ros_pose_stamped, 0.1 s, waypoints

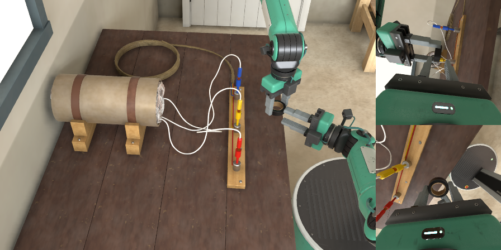R 450 96 113, -1 0 -100, -77 -64 1, 51. L 419 125 101, 87 -49 1, 1 1 -100, 34. Base. Camera 627 1022 968, 6 -70 -72, -100 -8 -1
right_pose: {position: {x: 0.4497, y: 0.0956, z: 0.1126}, orientation: {x: 0.906, y: -0.423, z: -0.003, w: 0.004}}
right_gripper: {position: 0.0510}
left_pose: {position: {x: 0.4193, y: 0.1252, z: 0.1014}, orientation: {x: -0.351, y: 0.611, z: -0.611, w: 0.361}}
left_gripper: {position: 0.0341}
base: {forward: 0.0000, left: 0.0000, turn_left: 0.000}

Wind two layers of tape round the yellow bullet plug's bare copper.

right_pose: {position: {x: 0.4491, y: 0.0966, z: 0.1129}, orientation: {x: 0.905, y: -0.426, z: 0.000, w: 0.006}}
right_gripper: {position: 0.0415}
left_pose: {position: {x: 0.4279, y: 0.1187, z: 0.1015}, orientation: {x: -0.353, y: 0.610, z: -0.612, w: 0.359}}
base: {forward: 0.0005, left: -0.0002, turn_left: 0.000}
